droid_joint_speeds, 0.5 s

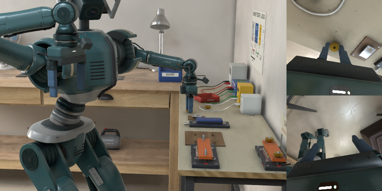R joints 35 115 -9 124 -57 101 -153, 262 -392 1096, 0 0 -100, 0 -100 0, 110. L joints 106 122 -114 103 -101 81 22, 188 606 818, 1 1 -100, 63 -78 0, 32. Torso joints 348. Base. Camera 1087 -1417 1362, -48 85 -21, 87 50 1

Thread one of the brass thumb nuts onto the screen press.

[0.00, 0.00, 0.00, 0.00, 0.00, 0.00, 0.00, 0.00, -0.03, 0.01, 0.12, 0.03, 0.03, 0.09, 0.00, 0.82, 0.000, 0.000, 0.000, 0.000]
